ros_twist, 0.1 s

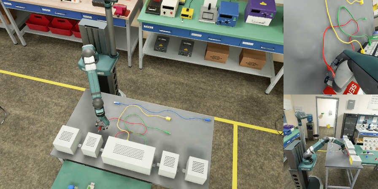R 650 317 886, 45 -41 -79, -6 87 -49, 1, tips 17 34 106, 18 57 108, 7 45 63. Base. Camera 1360 837 2369, -59 -17 -79, -28 96 0

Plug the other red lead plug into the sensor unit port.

twist: {linear: {x: 0.008, y: 0.007, z: 0.005}, angular: {x: 0.00, y: 0.00, z: 0.00}}
gripper: {position: 0.000}
thumb: {thumb_x: 0.000, thumb_y: 0.000, thumb_z: 0.000}
index: {index_x: 0.000, index_y: 0.000, index_z: 0.000}
middle: {middle_x: 0.000, middle_y: 0.000, middle_z: 0.000}
cmd_vel: {linear: {x: 0.000, y: 0.000}, angular: {z: 0.00}}
